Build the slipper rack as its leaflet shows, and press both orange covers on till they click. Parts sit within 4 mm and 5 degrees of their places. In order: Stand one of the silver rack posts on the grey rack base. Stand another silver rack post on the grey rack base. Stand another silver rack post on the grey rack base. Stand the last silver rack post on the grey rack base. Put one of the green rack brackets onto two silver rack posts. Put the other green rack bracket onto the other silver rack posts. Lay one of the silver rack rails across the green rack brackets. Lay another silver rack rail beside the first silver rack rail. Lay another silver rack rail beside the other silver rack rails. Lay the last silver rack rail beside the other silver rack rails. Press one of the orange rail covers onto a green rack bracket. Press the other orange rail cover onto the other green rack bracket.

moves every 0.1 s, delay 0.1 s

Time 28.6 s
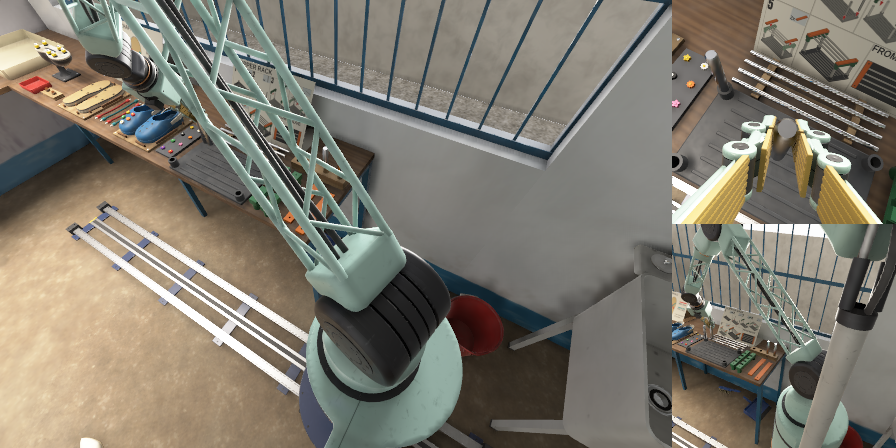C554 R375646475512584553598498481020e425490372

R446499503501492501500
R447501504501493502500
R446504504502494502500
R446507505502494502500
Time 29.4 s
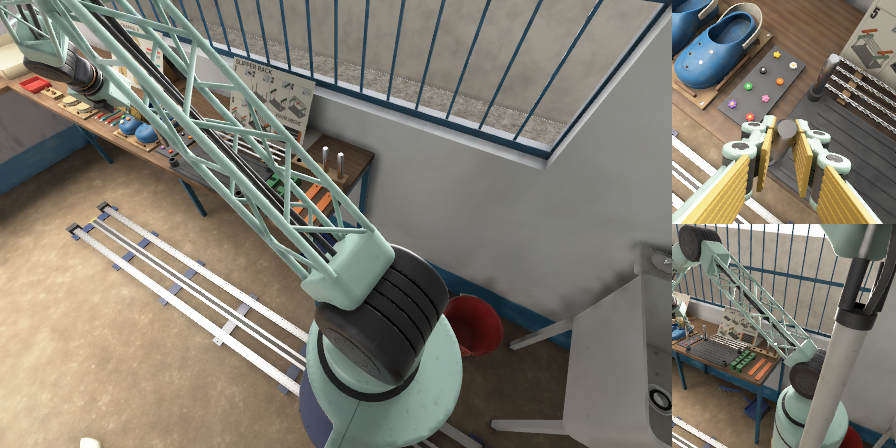C554 R332651477503584554600499496020e404512372

R499506501
hold
R501501501
hold
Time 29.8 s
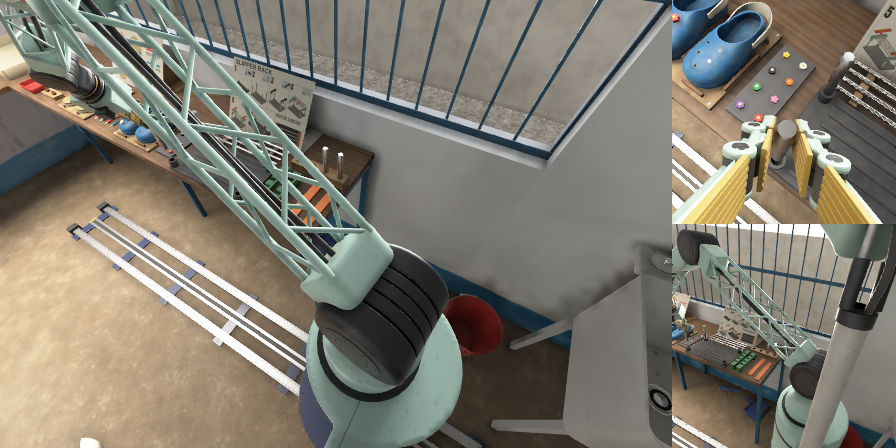C554 R330654478501584555600500498020e404512372

hold
hold
R500514500
R499528500
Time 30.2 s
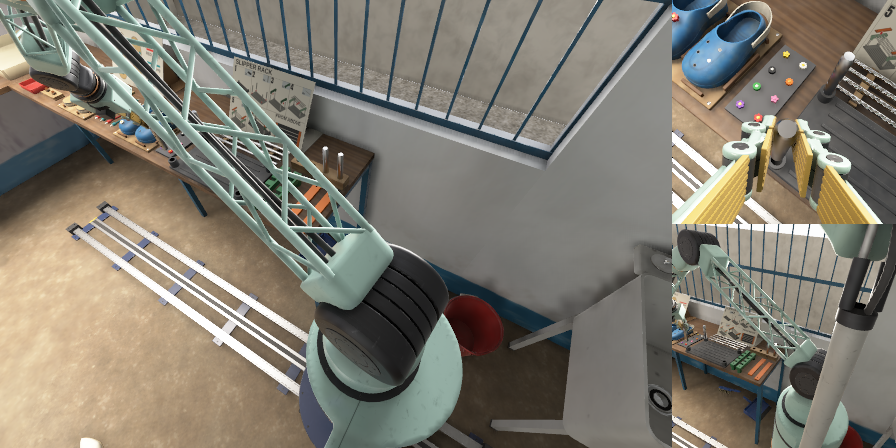C554 R330655478501584554600500498020e403514373

R499533501
R500525500
R500519499
R500519500
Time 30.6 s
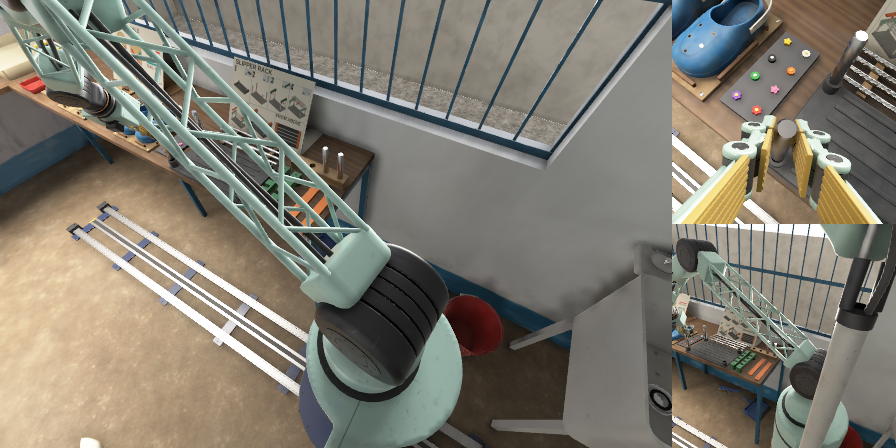C554 R330667478501584555600500498020e400521375

R500517500
R500515500
R500512499
R500509499
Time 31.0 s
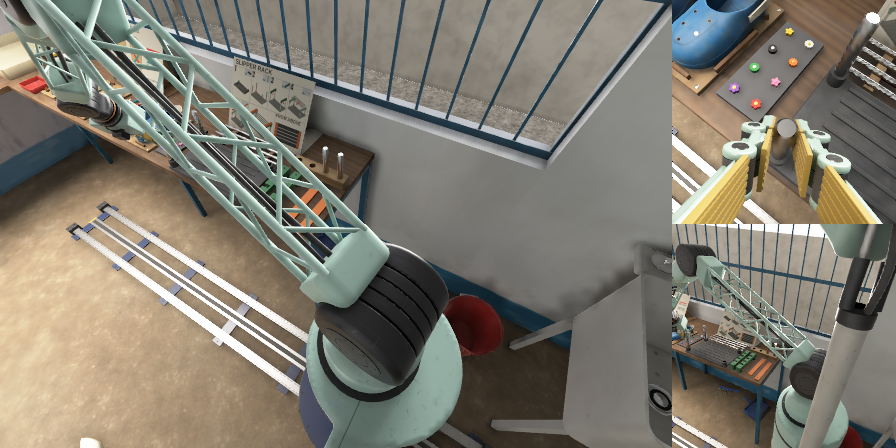C554 R330673478501584555600500498020e399524376

R500506500
R500503500499500500500
hold
hold
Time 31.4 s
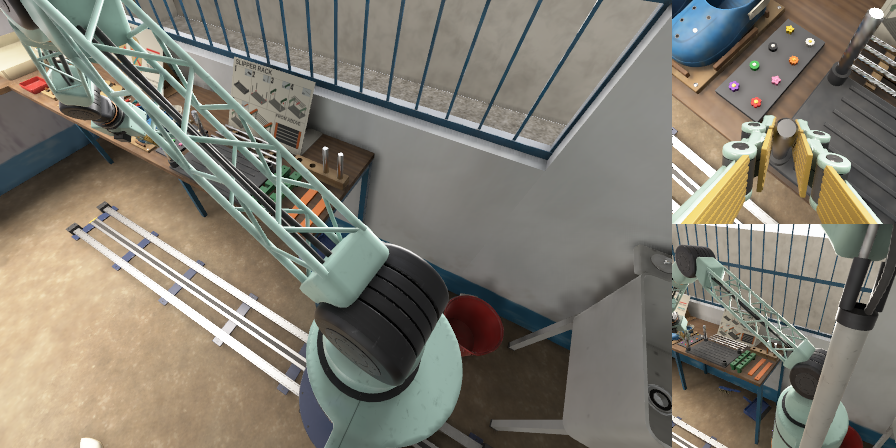C554 R330675478501584555600500498020e398525377

R500500500500500500500
hold
hold
hold
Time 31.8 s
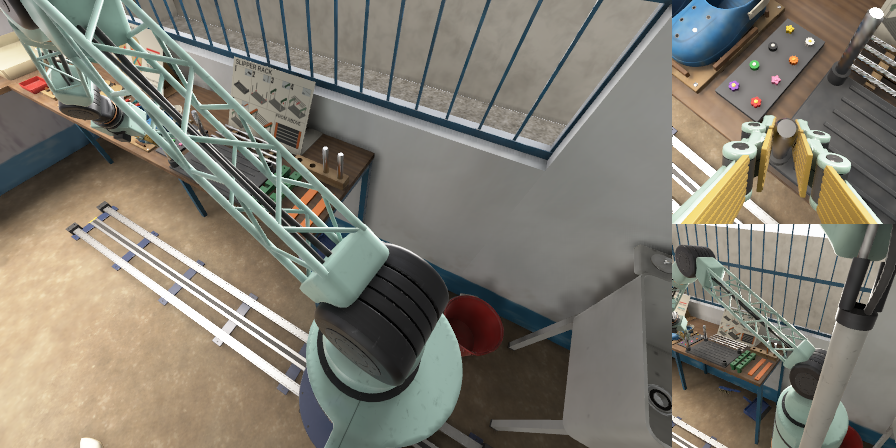C554 R330675478502584555600500498020e398525377

R500500500500500500519
hold
hold
hold
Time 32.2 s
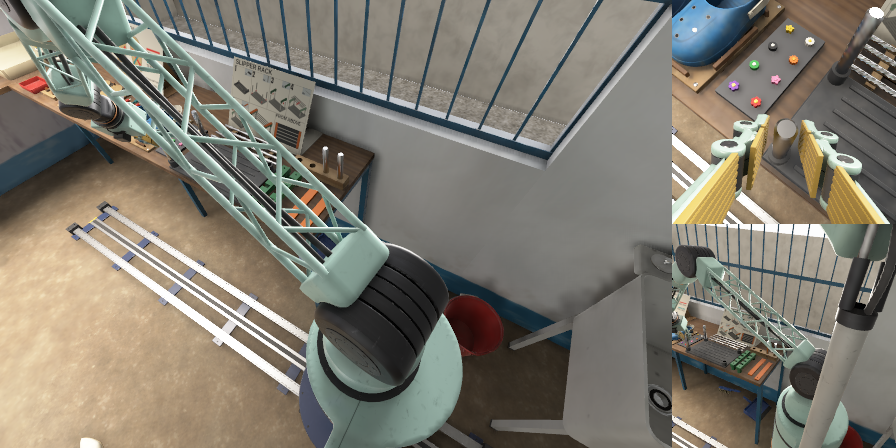C554 R330675478502584555600500498039e398525377

hold
R500496498
R500491496
R500484494
R500479493
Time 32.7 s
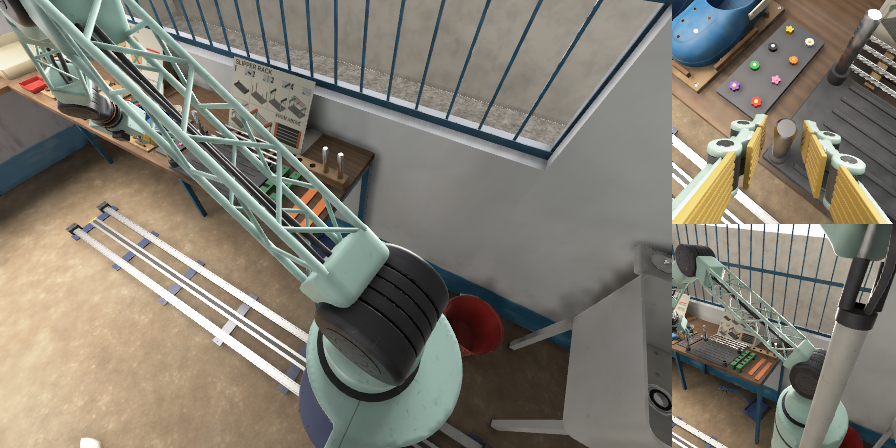C554 R330672477501584555600500498039e399522375

R503471490499501500500
R506463487499502500500
R517460486499503500500
R529464486499504499500
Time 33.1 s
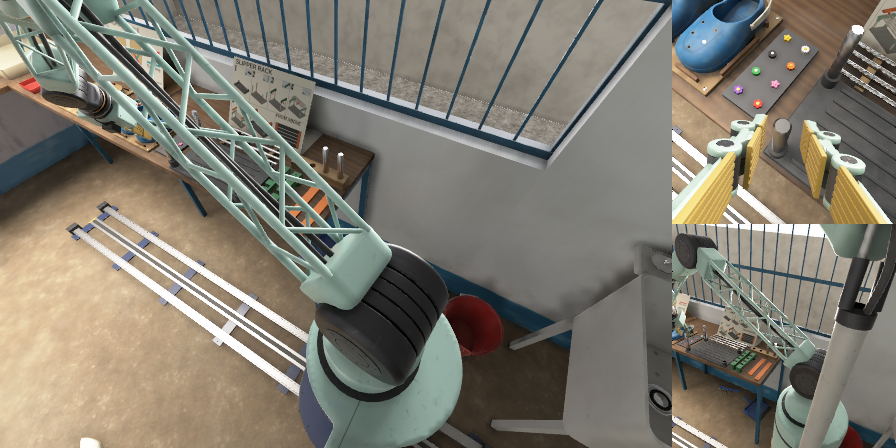C554 R332659472501584555600501496039e403510370

R543476489499505499500
R551489491499506499500
R556500494498507499500
R557504496498507499500
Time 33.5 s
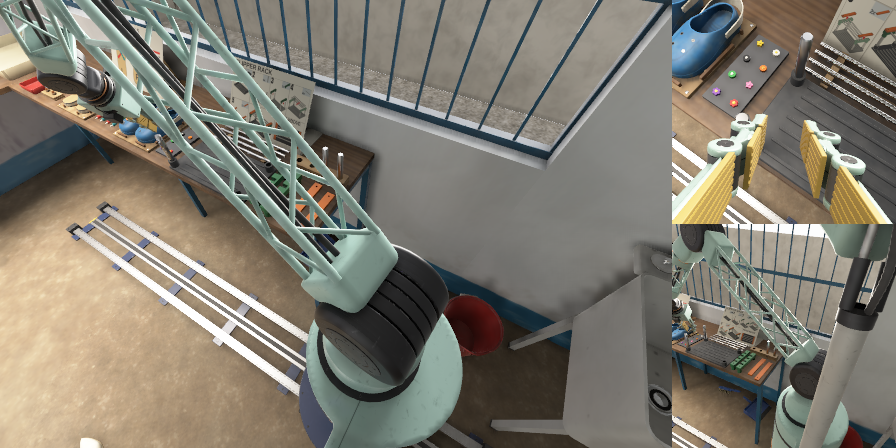C554 R347650468504584555600501491039e411499367

R557505497498508499500
R557506497498508498500
R556505497498508498500
R557506496498509498500
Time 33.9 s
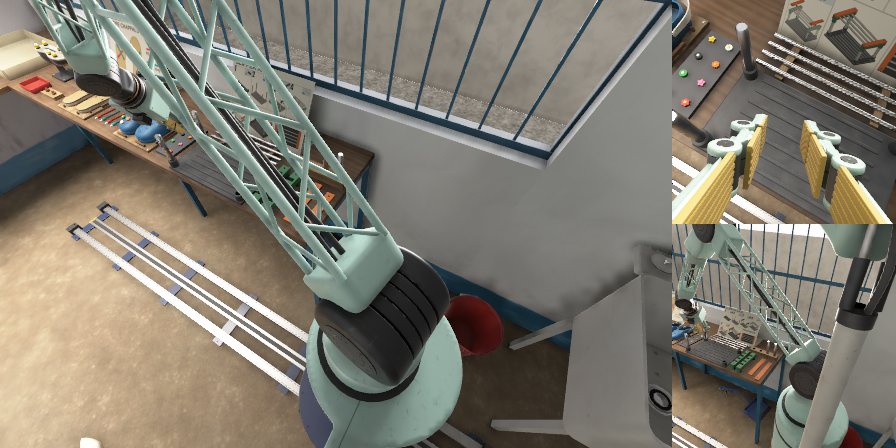C554 R373652465509584553598502481039e423489369

R557505496499509499500
R556506496499508499500
R557506497498508498500
R556506497498509498500
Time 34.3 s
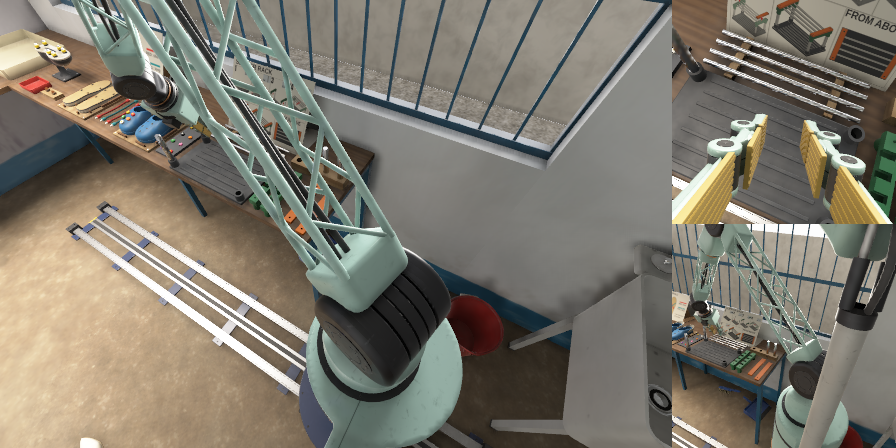C554 R394654464513585551596502472039e430485371

R556506497498509499500
R557506496499509499500
R557505496499508498500
R556505496499508498500
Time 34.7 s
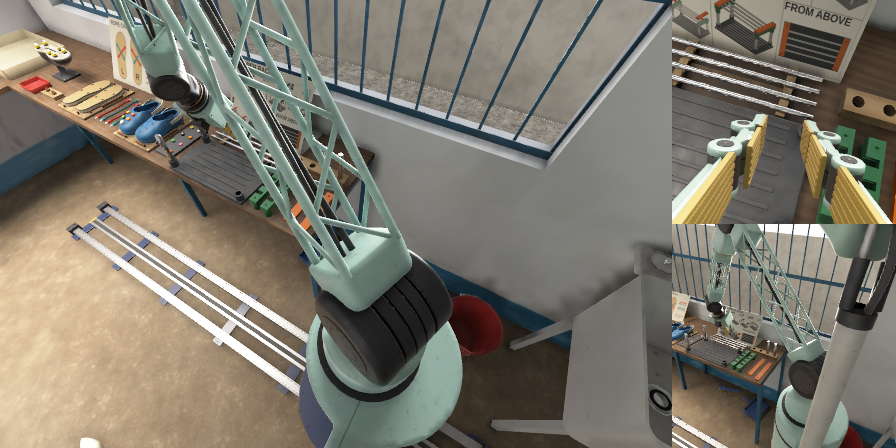C554 R418656462518586548592502461039e440482375

R556506496499508499500
R556506496499508499500
R556505496499507499500
R556505497499507499500
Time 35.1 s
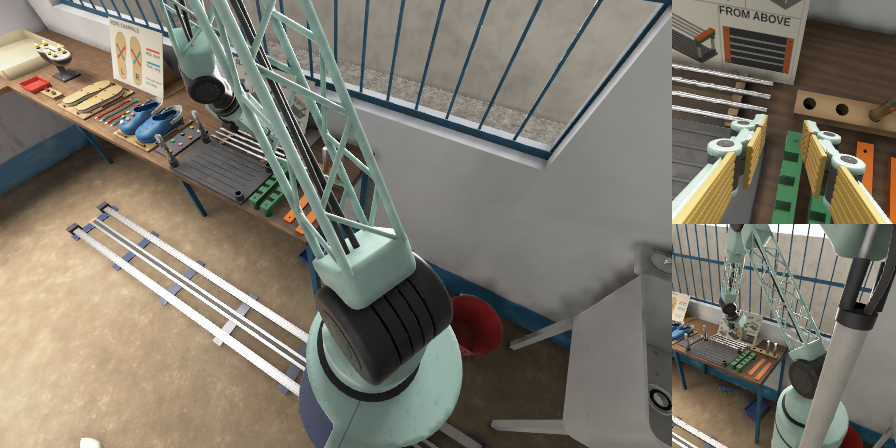C554 R444659460523586545587502451039e453478380

R556505496499507498500
R555506496499506498500
R555506496499505499500
R555506496499505499500
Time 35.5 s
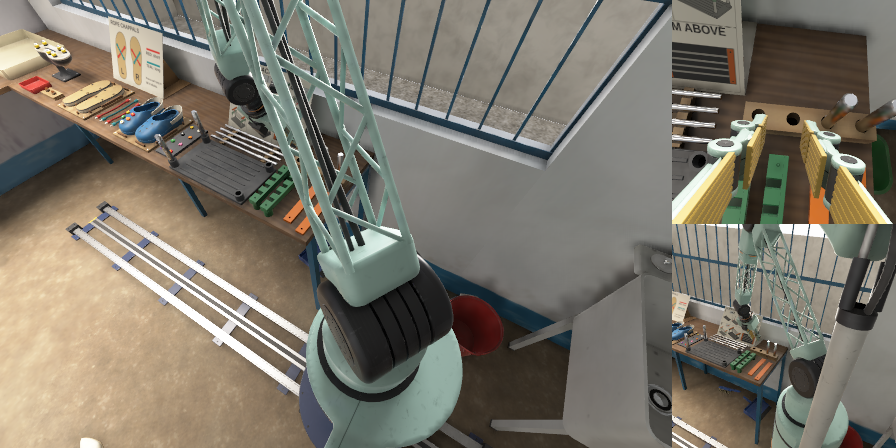C554 R468661458527587542583501444039e465477385

R545504496
R530502498
R516501499
hold
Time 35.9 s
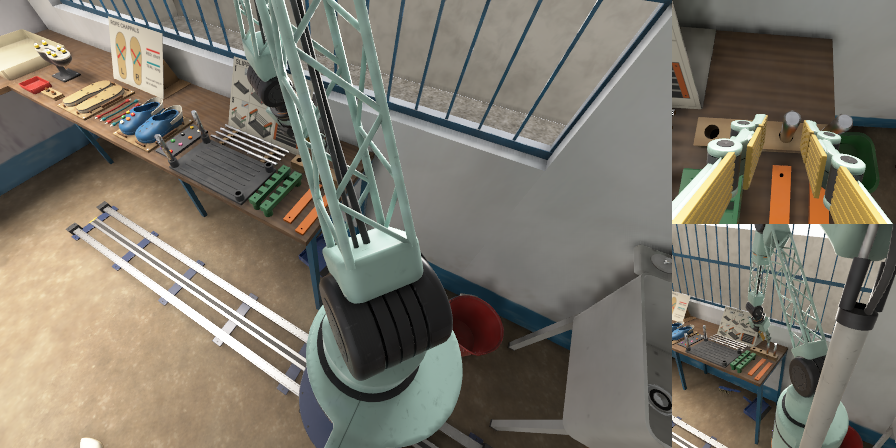C554 R484662456528587541581501442039e474476388

R500501500500501499500
hold
R500501500
R502510503500501499500
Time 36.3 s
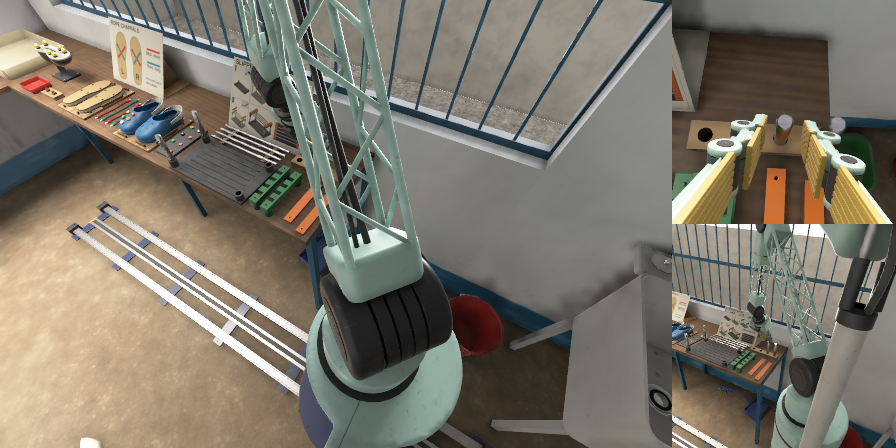C554 R485662456529587540581500441039e473477388

R505522507
R506529510
R506527509
R505520507
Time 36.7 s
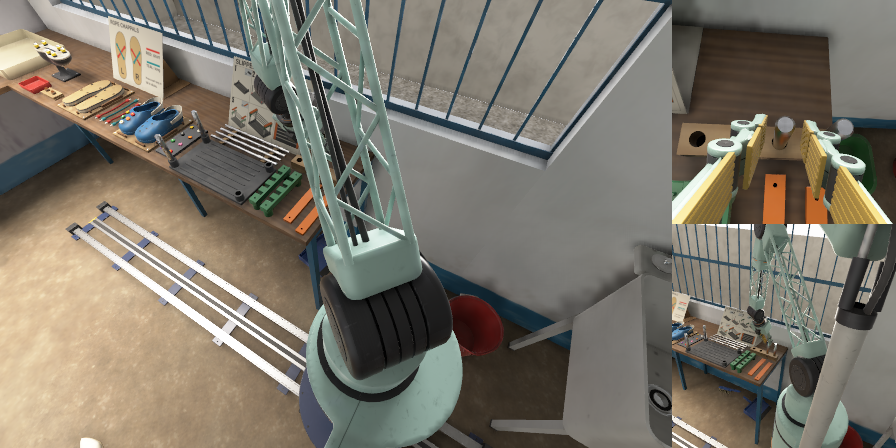C554 R487670459530587540580499440039e472483395

R504516506
R502508503
hold
R500500500
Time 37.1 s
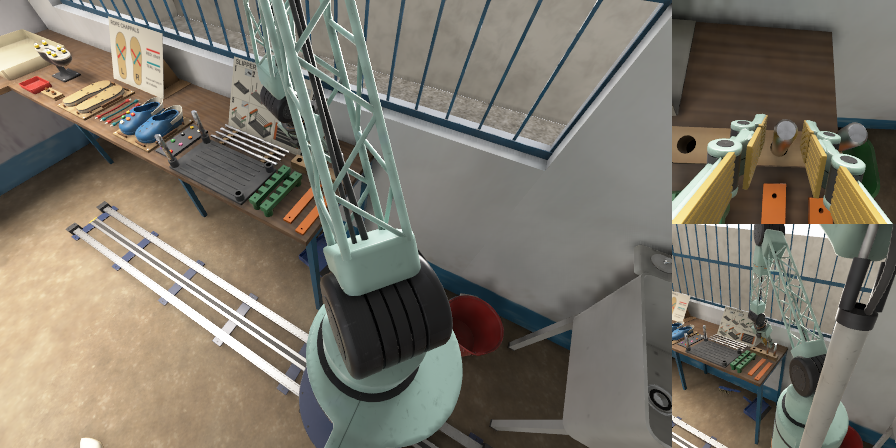C554 R488677461530587540580499440039e472489401

hold
R500500500500500500460
hold
hold
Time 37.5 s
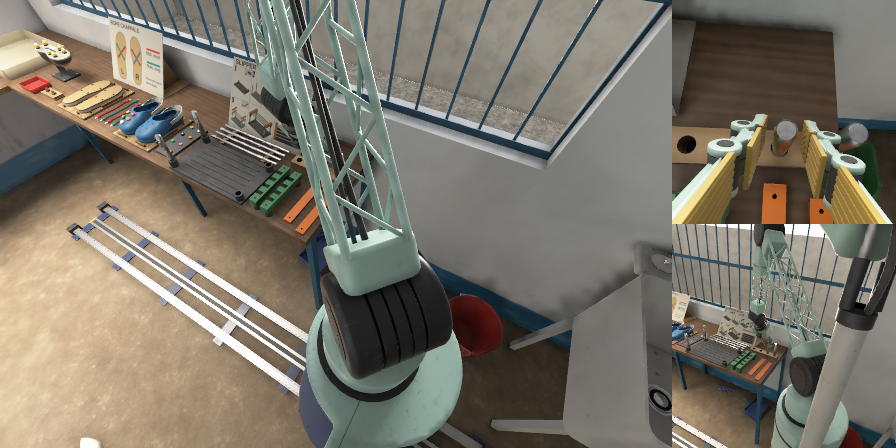C554 R489677461530587540580500440039e472489401

hold
hold
hold
R500499500
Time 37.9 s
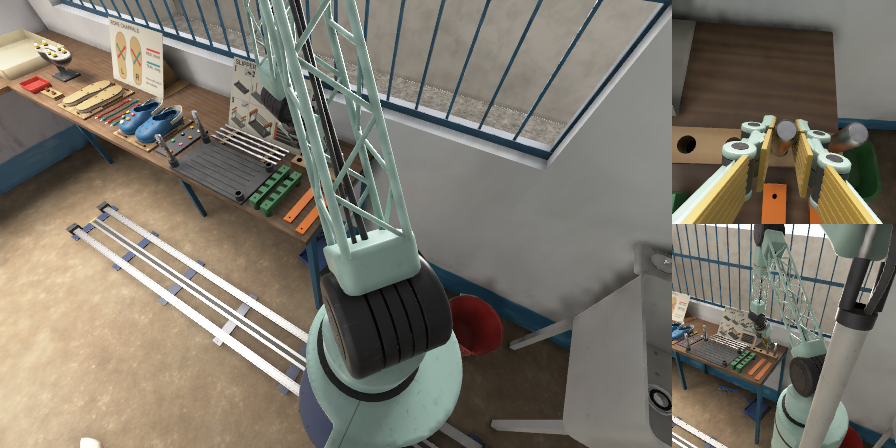C554 R488677461530587540580500440020e472489401

R500489500
R500476500
R500464499
R500459500
